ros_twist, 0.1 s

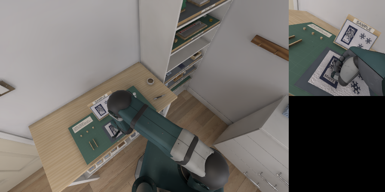R 202 474 26, -20 17 -96, 63 78 0, 0, tips 18 36 106, 19 53 107, 7 45 65. Base. Camera 4 190 971, 49 13 -86, 25 -97 0

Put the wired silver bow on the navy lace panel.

twist: {linear: {x: 0.000, y: 0.000, z: 0.000}, angular: {x: 0.00, y: 0.00, z: 0.00}}
gripper: {position: 0.003}
thumb: {thumb_x: 0.000, thumb_y: -0.026, thumb_z: 0.006}
index: {index_x: -0.006, index_y: 0.022, index_z: 0.002}
middle: {middle_x: 0.000, middle_y: 0.000, middle_z: 0.000}
cmd_vel: {linear: {x: 0.000, y: 0.000}, angular: {z: 0.00}}
